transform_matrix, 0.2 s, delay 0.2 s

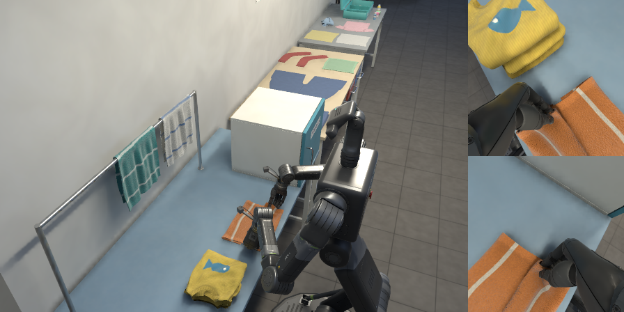R 360 -239 38, 20 57 -80, 14 -82 -55, 0, tips 15 43 125, 22 54 127, 1 52 126, -12 47 122, -28 49 110. L 359 26 39, 21 -57 -80, -13 -82 55, 0, tips 14 -39 126, 21 -54 127, 2 -50 126, -13 -47 122, -28 -50 110. Base. Camera -131 1226 1439, 35 -74 -58, -91 -42 -2
right matrix: 0.970 0.142 0.196 0.360 0.006 -0.823 0.568 -0.239 0.242 -0.550 -0.799 0.038; gripper: 0.000; thumb: 0.015 0.043 0.125; index: 0.022 0.054 0.127; middle: 0.001 0.052 0.126; ring: -0.012 0.047 0.122; little: -0.028 0.049 0.110
left matrix: 0.970 -0.132 0.205 0.359 0.009 -0.822 -0.570 0.026 0.244 0.554 -0.796 0.039; gripper: 0.000; thumb: 0.014 -0.039 0.126; index: 0.021 -0.054 0.127; middle: 0.002 -0.050 0.126; ring: -0.013 -0.047 0.122; little: -0.028 -0.050 0.110
base: 0.000 0.000 0.000

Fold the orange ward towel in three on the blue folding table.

right matrix: 0.970 0.141 0.195 0.358 0.006 -0.823 0.567 -0.240 0.241 -0.550 -0.800 0.038; thumb: 0.022 0.087 0.096; index: 0.018 0.024 0.111; middle: 0.005 0.038 0.118
left matrix: 0.970 -0.133 0.205 0.358 0.008 -0.822 -0.569 0.025 0.244 0.554 -0.796 0.039; thumb: 0.022 -0.089 0.095; index: 0.019 -0.025 0.112; middle: 0.006 -0.037 0.118; little: -0.028 -0.049 0.110
base: 0.002 0.001 0.000
